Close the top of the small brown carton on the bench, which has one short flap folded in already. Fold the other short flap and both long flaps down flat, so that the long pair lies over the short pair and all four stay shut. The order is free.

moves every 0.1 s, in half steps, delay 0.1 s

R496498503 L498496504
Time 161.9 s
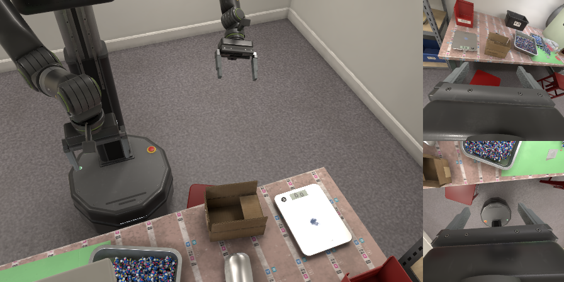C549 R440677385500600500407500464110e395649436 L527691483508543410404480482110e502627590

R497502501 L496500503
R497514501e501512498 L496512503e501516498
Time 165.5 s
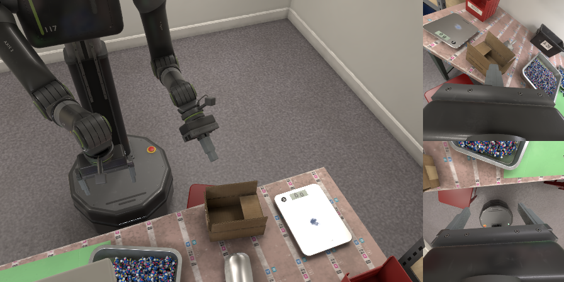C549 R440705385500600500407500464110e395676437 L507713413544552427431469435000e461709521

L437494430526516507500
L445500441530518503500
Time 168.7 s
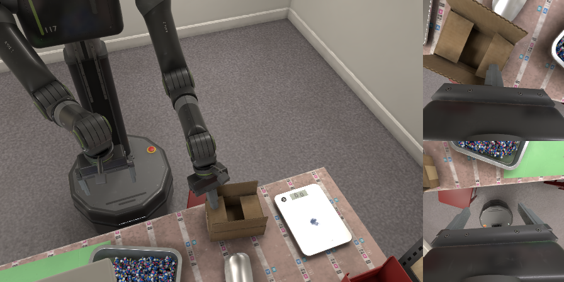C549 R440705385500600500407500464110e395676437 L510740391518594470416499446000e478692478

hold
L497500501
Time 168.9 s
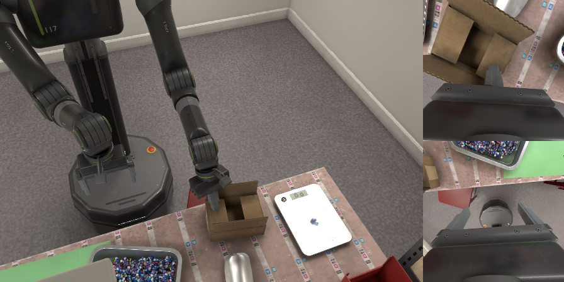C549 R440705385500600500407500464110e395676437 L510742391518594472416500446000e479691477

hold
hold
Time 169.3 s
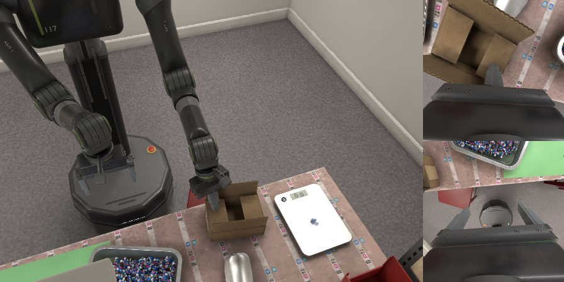C549 R440705385500600500407500464110e395676437 L511742391518594471416500446000e479691477

L516446513480500487500
L516442520474500484500
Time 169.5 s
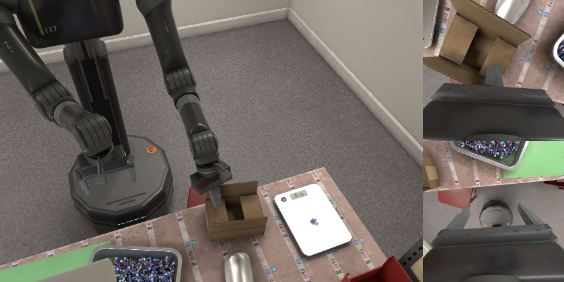C549 R440705385500600500407500464110e395676437 L512737392521592466416500446000e479693480

L517444527473500483500
L514452533471500482500
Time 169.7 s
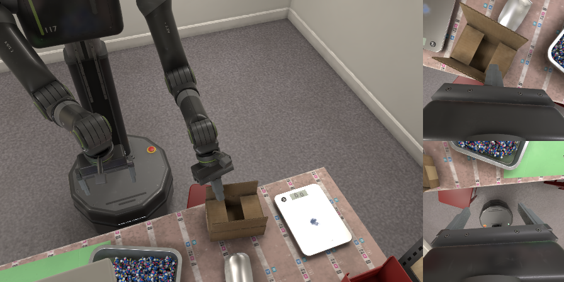C549 R440705385500600500407500464110e395676437 L515731394527586457416500446000e479696486

L510466541472500480500
L510478549472500480500
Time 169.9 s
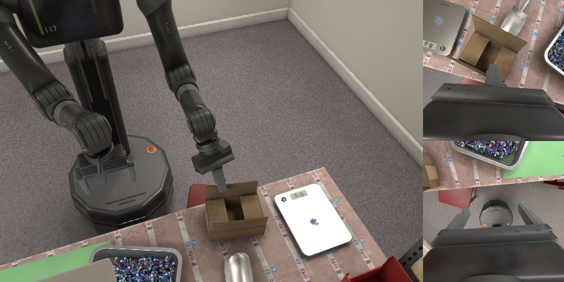C549 R440705385500600500407500464110e395676437 L516726398533579448416499446000e478700493

L511496551473502483500
L514514550474502484500
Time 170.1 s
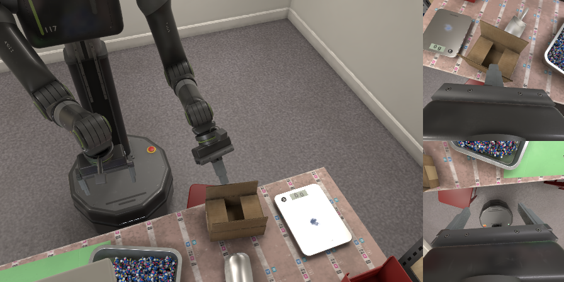C549 R440705385500600500407500464110e395676437 L518724404538570440415500447000e476704503

L515526540478500486500
L515530524485500490500
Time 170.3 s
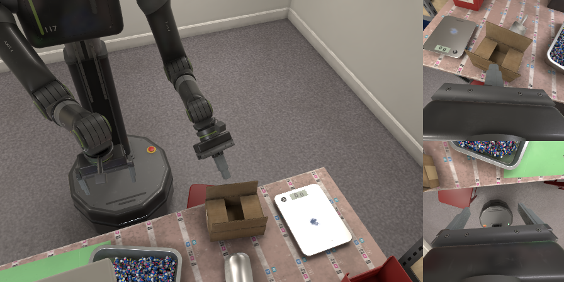C549 R440705385500600500407500464110e395676437 L519727409541562433415500447000e474706512

L512522499491500495500
L508510481
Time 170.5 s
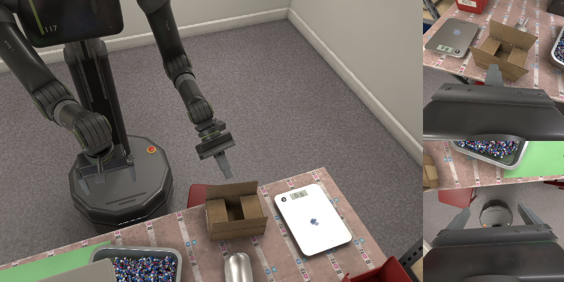C549 R440705385500600500407500464110e395676437 L521730411543558431415500447000e473707518

L504504468
L504504459
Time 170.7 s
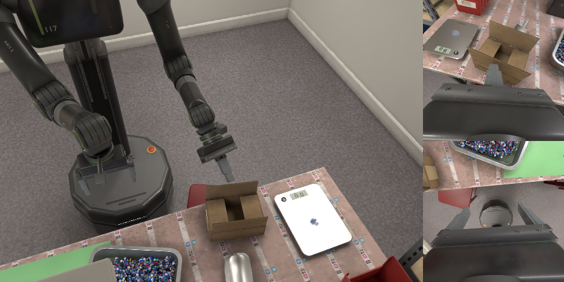C549 R440705385500600500407500464110e395676437 L522731408543557430415499447000e474707516

L504508459
L504516463
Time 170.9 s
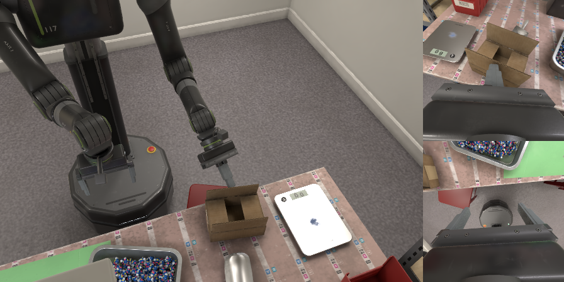C549 R440705385500600500407500464110e395676437 L523732403543557430415499447000e474706512

L503526470
L502530476
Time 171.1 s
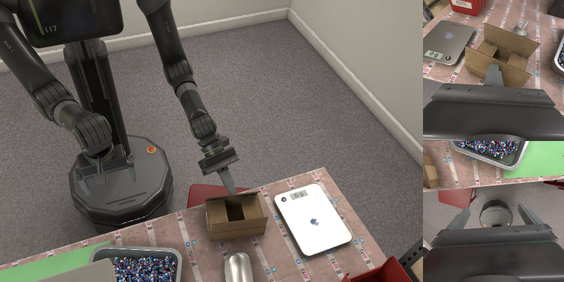C549 R440705385500600500407500464110e395676437 L524735399543557430415500447000e475705508

L500528487
L498522495
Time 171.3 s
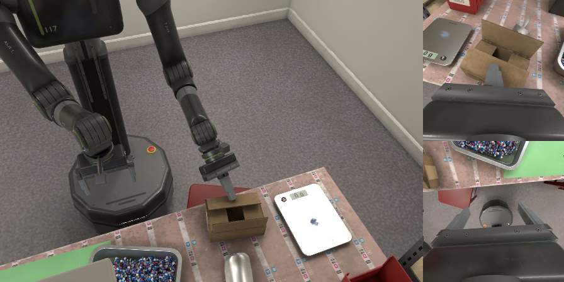C549 R440705385500600500407500464110e395676437 L524738396543557430415499447000e475704504

L498512499
L497504501
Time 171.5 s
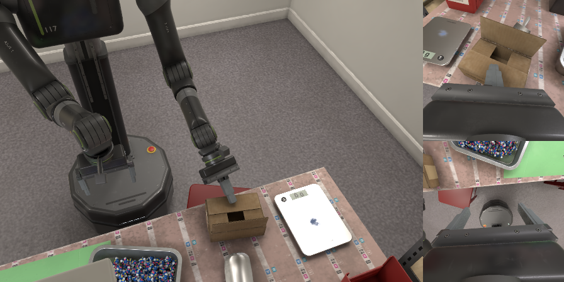C549 R440705385500600500407500464110e395676437 L524740395543556430415499447000e475704503

L499496493
L501484478
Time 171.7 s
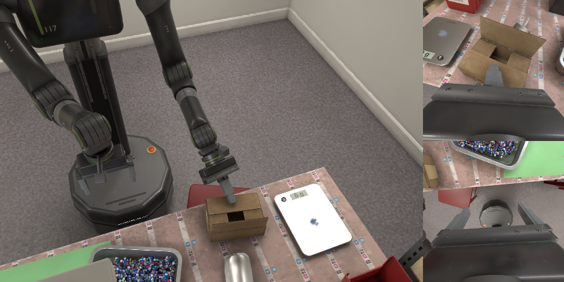C549 R440705385500600500407500464110e395676437 L524740395543556430415500447000e475704503

L503464456
L502450445
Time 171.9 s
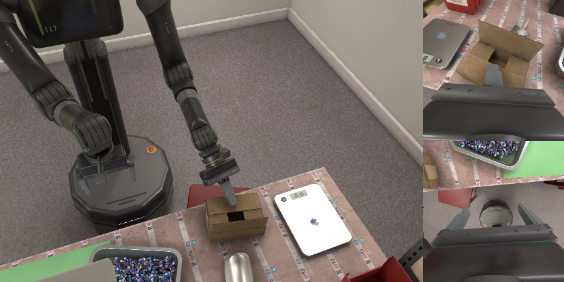C549 R440705385500600500407500464110e395676437 L525738392543557430415499447000e475703501

L503440443
L503438447
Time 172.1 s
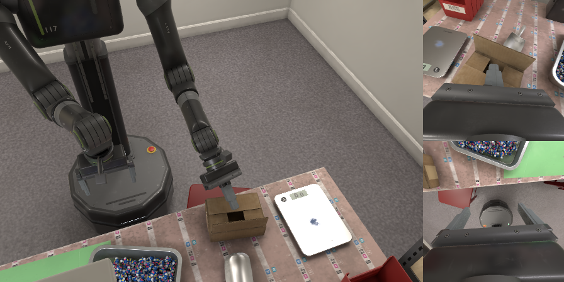C549 R440705385500600500407500464110e395676437 L525732385543557430415499447000e477701495

L506452451
L507472454
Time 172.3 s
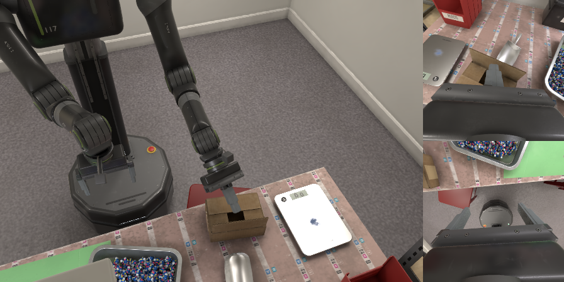C549 R440705385500600500407500464110e395676437 L526726379543557430415499447000e478698489

L510496447
L511514440
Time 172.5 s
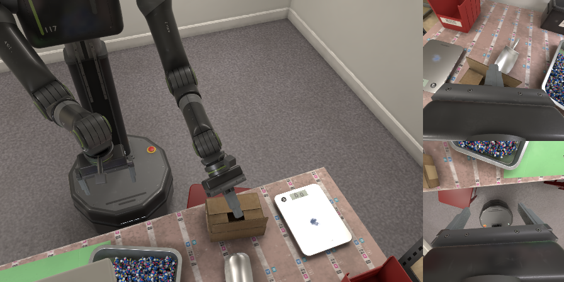C549 R440705385500600500407500464110e395676437 L527724373543557430415499447000e480695483

L508522450499500497500
L504522468
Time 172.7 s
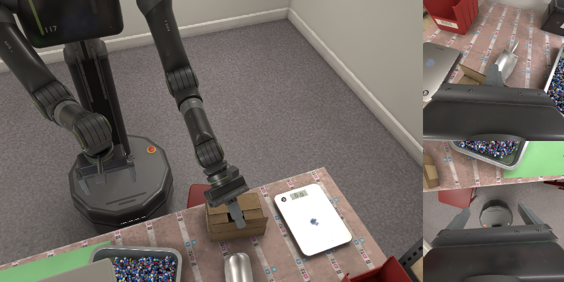C549 R440705385500600500407500464110e395676437 L529727366543557430415500447000e481690476

L498514495500500500500
L495506518
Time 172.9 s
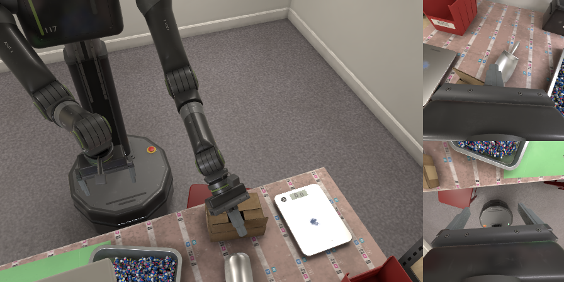C549 R440705385500600500407500464110e395676437 L530729363544557430415500447000e481686471

L493502535
L491502543
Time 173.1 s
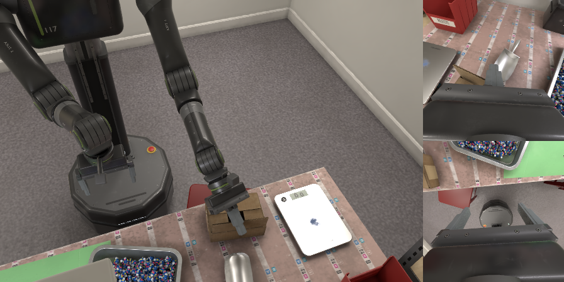C549 R440705385500600500407500464110e395677437 L529730366544557430415500447000e481687472

L492504545
L492508545
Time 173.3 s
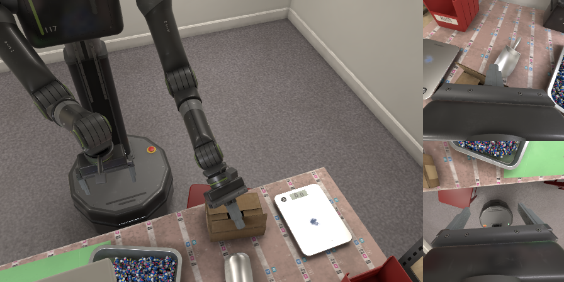C549 R440705385500600500407500464110e395676437 L528730371544557430415500447000e480691477

L491514543
L491522538
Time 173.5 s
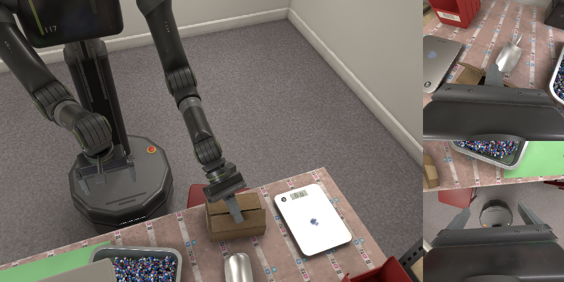C549 R440705385500600500407500464110e395676437 L528732376544557430415500447000e479694482

L493528530
L494530524
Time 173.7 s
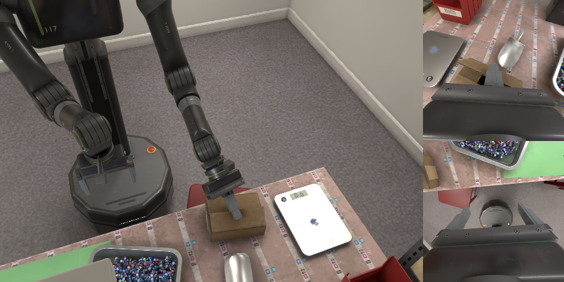C549 R440705385500600500407500464110e395676437 L527735380544557430415500447000e478697487

L494528515
L496524507
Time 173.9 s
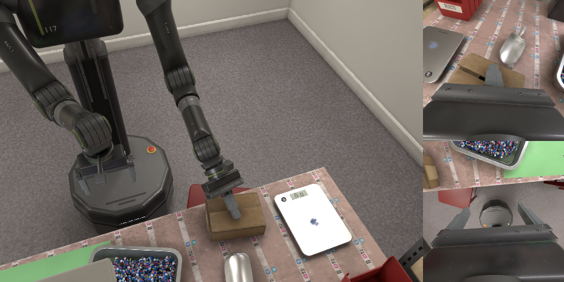C549 R440705385500600500407500464110e395676437 L527738382544557430415500447000e478698489

L496512503
hold
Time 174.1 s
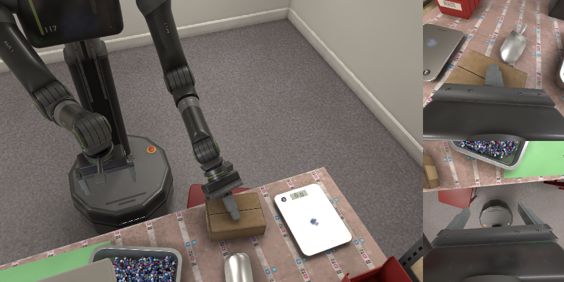C549 R440705385500600500407500464110e395676437 L527740382544556430415500447000e477698489

hold
hold
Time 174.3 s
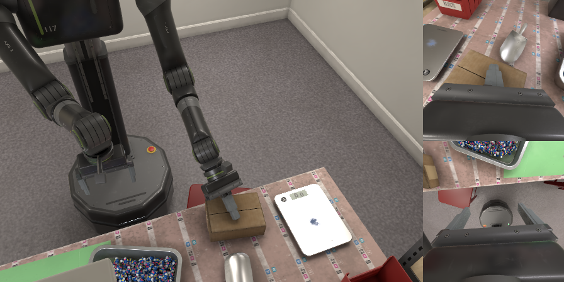C549 R440705385500600500407500464110e395676437 L526740382544556430415500447000e477698489

L497488505502500501540
L494466511502500501540
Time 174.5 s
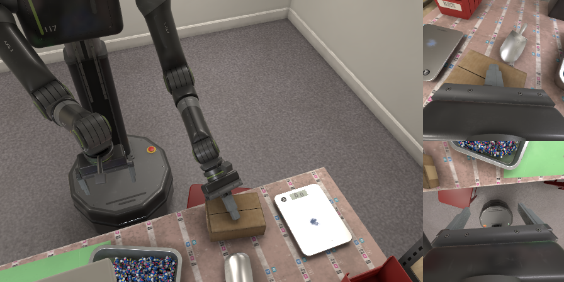C549 R440705385500600500407500464110e395676437 L526740382544556430415500447000e477698489

L488436518500500500540
L479424532500500500540
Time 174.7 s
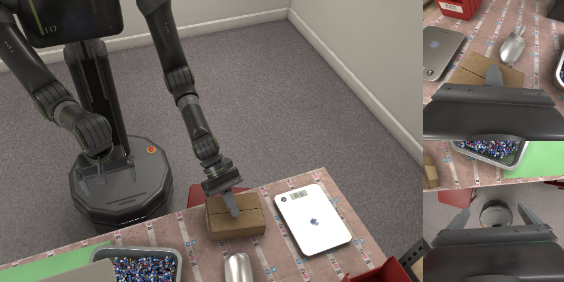C549 R440705385500600500407500464110e395676437 L526735383544557430415500447000e477699491

L472422544500500500540
L468426551500500500540
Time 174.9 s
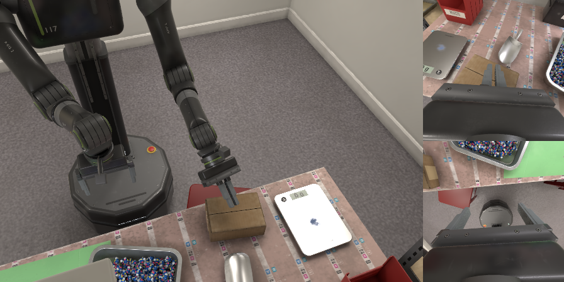C549 R440705385500600500407500464110e395676437 L523727387544557430415500447013e476701494

L466434552500500500540
L466444550500500500540
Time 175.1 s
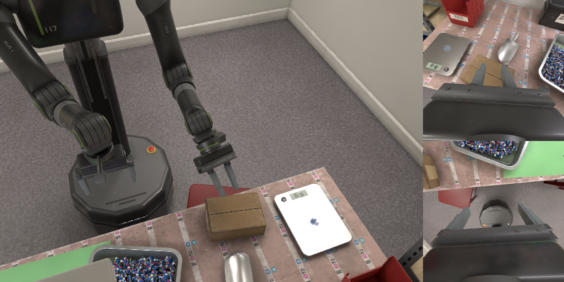C549 R440705385500600500407500464110e395676437 L520719393543557430415500447042e475703499

L472460540500500500540
L480474528500500500540
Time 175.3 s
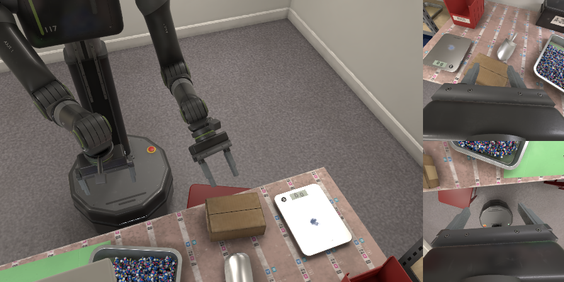C549 R440705385500600500407500464110e395676437 L516713398543557430415499447071e473705503

L490486515501500498532
hold
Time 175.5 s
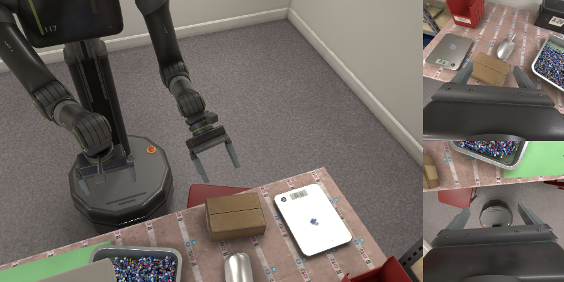C549 R440705385500600500407500464110e395676437 L515711401543557430415500447100e471705505

hold
hold
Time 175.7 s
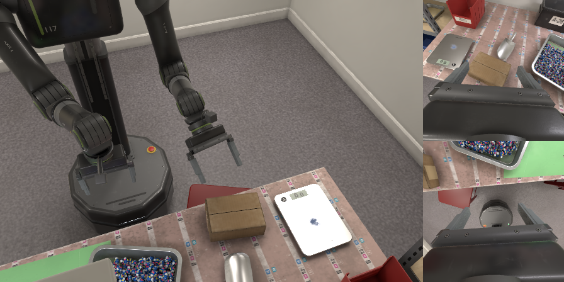C549 R440705385500600500407500464110e395676437 L515711401544557430415500447110e471705506

hold
hold
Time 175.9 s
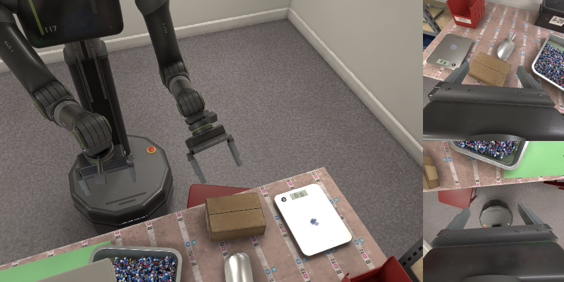C549 R440705385500600500407500464110e395676437 L515711401544557430415500447110e471705505

hold
hold
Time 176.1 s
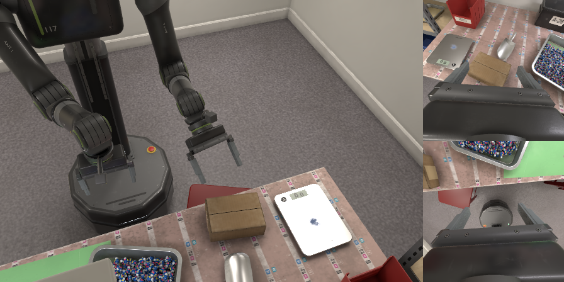C549 R440705385500600500407500464110e395676437 L515711401544557430415500447110e471705505

hold
hold
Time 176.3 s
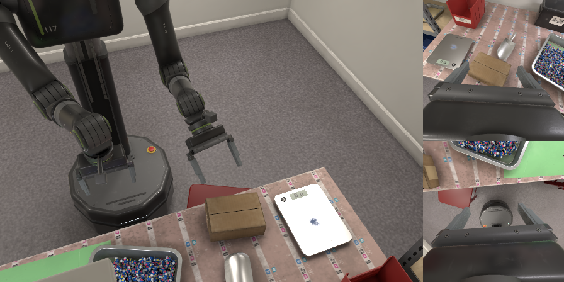C549 R440705385500600500407500464110e395676437 L515711401544557430415500447110e471705505

hold
hold
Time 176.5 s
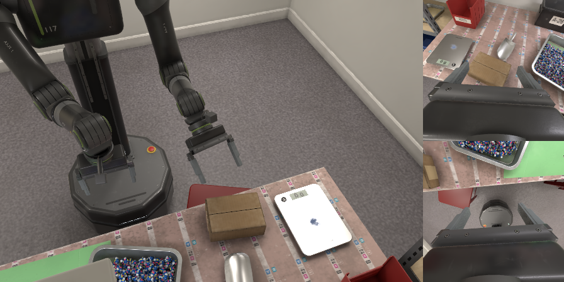C549 R440705385500600500407500464110e395676437 L515711401544557430415500447110e471705505

hold
hold
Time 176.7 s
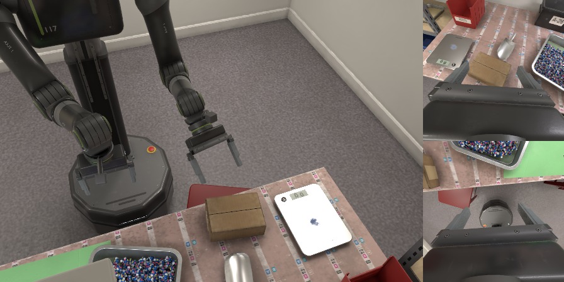C549 R440705385500600500407500464110e395676437 L515711401544557430415500447110e471705505

hold
hold
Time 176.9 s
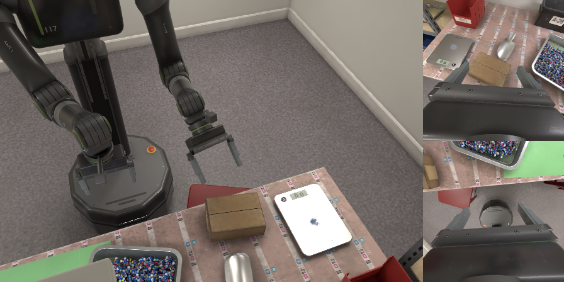C549 R440705385500600500407500464110e395676437 L515711401544557430415500447110e471705505

hold
hold
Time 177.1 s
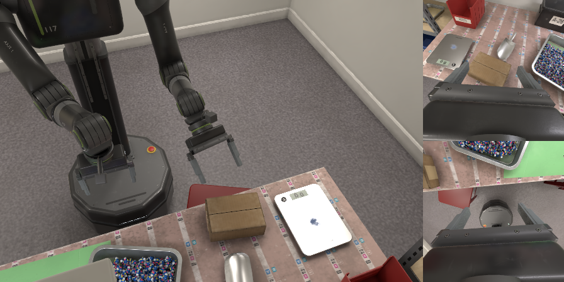C549 R440705385500600500407500464110e395676437 L515711401544557430415500447110e471705505

done
